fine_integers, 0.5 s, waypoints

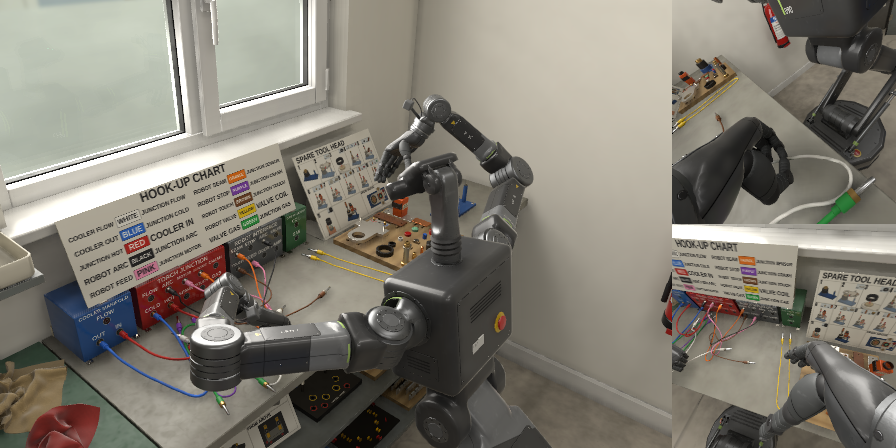R 396 -281 331, -27 55 -79, 94 -3 -34, 96, tips 15 -12 123, 21 106 124, 4 106 125, -13 107 122, -28 104 102. L 364 222 26, -21 6 -98, 28 96 0, 0, tips 18 -40 106, 19 -51 108, 7 -45 63, -10 -43 56, -22 -42 51. Base. Camera -433 986 974, 56 -68 -47, -77 -64 2
39574,-28108,33145,-18767,-16408,-2218,9600,1497,-1204,12306,2110,10564,12424,396,10632,12533,-1254,10668,12163,-2815,10436,10223,36393,22161,2597,-4071,-28915,-489,0,1810,-3963,10609,1927,-5103,10796,669,-4494,6299,-983,-4269,5592,-2171,-4163,5124,0,0,0

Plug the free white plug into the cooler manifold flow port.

39575,-28082,33148,-18777,-16422,-2225,9600,1492,-1200,12307,2112,10562,12425,393,10631,12533,-1256,10666,12164,-2816,10434,10224,34061,25661,3228,-4532,-28727,-564,18,2209,-6447,8699,2543,-2695,8679,667,-4445,6330,-1020,-4228,5587,-2136,-4161,5123,-13,-5,0
